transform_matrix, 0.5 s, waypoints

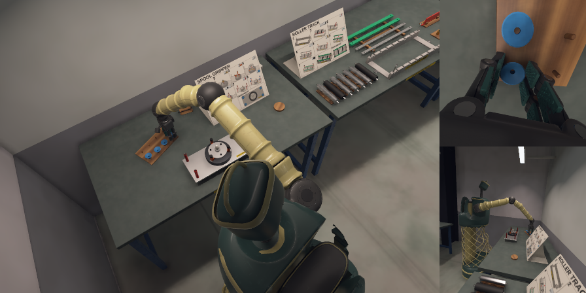R 938 -197 889, 0 0 -100, 100 -4 0, 36. Base. Camera -115 219 2289, 45 -33 -83, -70 -71 -11
matrix: 0.045 0.999 0.004 0.938 0.999 -0.045 -0.004 -0.197 -0.004 0.004 -1.000 0.889; gripper: 0.036
base: 0.000 0.000 0.000

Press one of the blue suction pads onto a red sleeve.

matrix: 0.045 0.999 0.005 0.834 0.999 -0.045 -0.004 -0.278 -0.004 0.006 -1.000 0.963; gripper: 0.027
